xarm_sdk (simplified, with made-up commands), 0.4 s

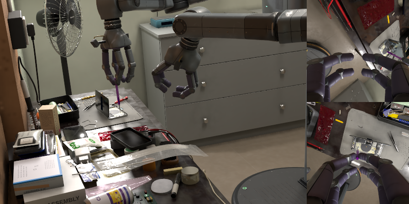R 708 -48 124, -1 12 -99, 41 -90 -12, 2, tips 22 -11 175, 22 10 175, -22 13 175, -22 -12 175. L 571 97 94, 28 -32 -91, 78 -48 41, 20, tips 22 19 156, 22 -19 156, -22 -19 156, -22 19 156. Camera 992 1533 564, -23 -92 -32, -96 27 -8
right.set_servo_cartesian([707.7, -48.3, 124.4, -173.2, -2.3, 24.3])
right.set_gripper_position(13)
right.move_thumb(22.2, -11.2, 175.3)
right.move_index(22.1, 10.3, 175.4)
right.move_middle(-22.1, 13.5, 174.7)
right.move_ring(-22.1, -11.7, 175.3)
left.set_servo_cartesian([570.6, 97.0, 94.3, 155.6, 6.5, 55.2])
left.set_gripper_position(110)
left.move_thumb(22.1, 19.4, 156.3)
left.move_index(22.1, -19.4, 155.6)
left.move_middle(-22.1, -18.7, 156.1)
left.move_ring(-22.1, 19.0, 156.0)

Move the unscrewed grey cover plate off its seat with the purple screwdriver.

right.set_servo_cartesian([710.3, -50.4, 124.5, -172.4, -1.2, 24.6])
right.set_gripper_position(0)
right.move_thumb(22.1, -1.3, 171.4)
right.move_index(22.1, -4.4, 169.0)
right.move_middle(-22.1, 13.3, 175.0)
right.move_ring(-22.1, -11.8, 175.3)
left.set_servo_cartesian([570.7, 97.2, 94.3, 155.6, 6.5, 55.2])
left.set_gripper_position(111)
left.move_thumb(22.1, 19.4, 156.5)
left.move_index(22.1, -19.5, 155.5)
left.move_middle(-22.1, -18.3, 155.5)
left.move_ring(-22.1, 19.4, 155.8)
